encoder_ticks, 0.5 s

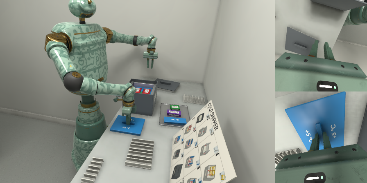R joints 67 33 -92 85 93 -86 -111, 464 -180 892, 0 -1 -100, -21 98 -1, 14. L joints 63 64 -58 114 124 -124 10, 401 328 1091, -1 0 -100, -98 -19 1, 21. Torso joints 441. Base. Camera 848 -916 1498, -37 82 -44, 91 41 2
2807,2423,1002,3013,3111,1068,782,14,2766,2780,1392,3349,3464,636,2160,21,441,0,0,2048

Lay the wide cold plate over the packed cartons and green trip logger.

2940,2474,999,3137,3256,950,875,8,2767,2781,1392,3350,3466,635,2161,21,440,0,0,2048
